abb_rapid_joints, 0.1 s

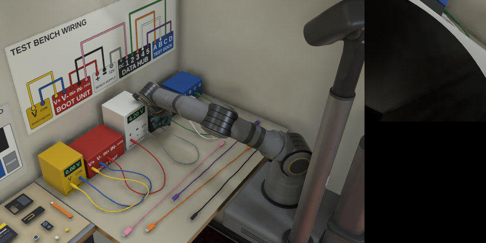R joints -45 57 -60 75 22 68 99, 567 20 34, 17 17 -97, -20 -96 -21, 0, tips 15 31 90, 16 48 91, 6 36 61. Torso joints 501. Base. Camera -228 942 995, 48 -64 -61, -79 -61 2
MoveAbsJ [-45.5,57.2,-59.6,75.1,22.3,68.4,99.0], vmax, fine, tool0;
g_MoveTo 0.0;
Set_thumb [14.5,30.9,90.1];
Set_index [16.2,47.7,90.8];
Set_middle [5.7,36.2,61.1];
Set_torso [501.3];
Set_base [0.0,0.0,0.0];

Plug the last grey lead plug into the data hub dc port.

MoveAbsJ [-45.6,57.2,-59.7,75.3,22.2,68.2,99.0], vmax, fine, tool0;
g_MoveTo 4.9;
Set_thumb [14.6,26.8,90.1];
Set_index [14.1,51.8,91.8];
Set_middle [5.7,36.4,62.5];
